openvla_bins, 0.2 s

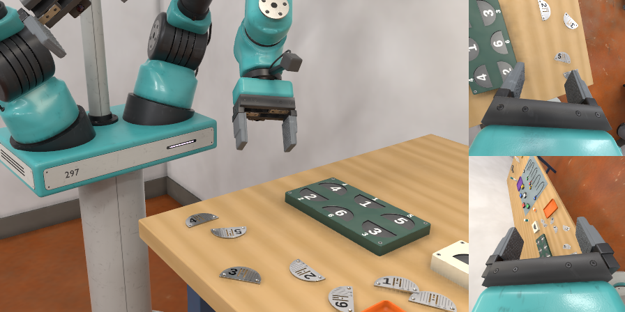R -186 -173 653, 58 67 -46, -75 66 2, 94. L 52 -25 882, 5 94 -35, -97 -4 -23, 72. Camera 428, 1 -93 -37

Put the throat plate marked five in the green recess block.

128 128 128 128 128 128 255 107 156 114 132 131 120 195
